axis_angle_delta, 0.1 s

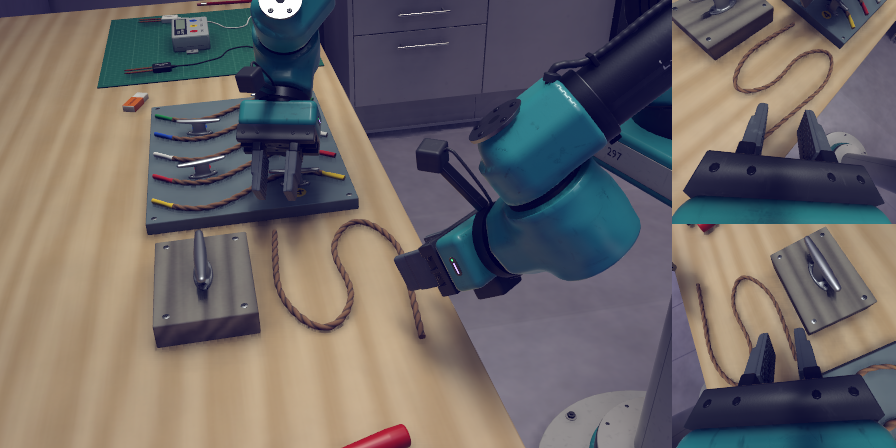R 779 -96 930, 40 63 -67, 84 -54 0, 27. L 698 122 929, 27 -75 -60, -94 -34 1, 39. Camera 1045 661 1383, -35 -77 -54, -90 43 -3

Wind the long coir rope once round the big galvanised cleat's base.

right position: 0.1 0.0 -0.2
left position: 0.1 -0.1 -0.2; rotation: -0.32 0.41 0.85 0.1
